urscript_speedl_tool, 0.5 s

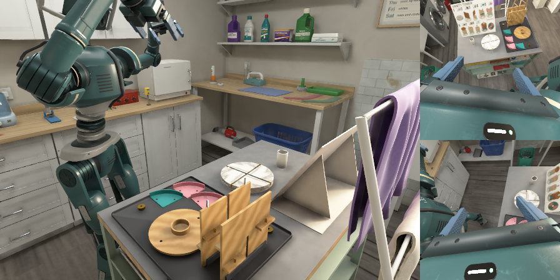R -158 -13 836, 28 67 69, 90 5 -42, 110. L -187 -7 1274, 50 63 -60, -86 26 -44, 110. Base. Camera 532, 0 37 93, 100 1 0

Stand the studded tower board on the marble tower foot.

speedl(in_tool([0.000, 0.000, 0.000, 0.00, 0.00, 0.00]), a=5) # right
rq_move(0) # right
speedl(in_tool([0.000, 0.000, 0.000, 0.00, 0.00, 0.00]), a=5) # left
rq_move(0) # left
set_base([0.019, -0.028, 0.091])
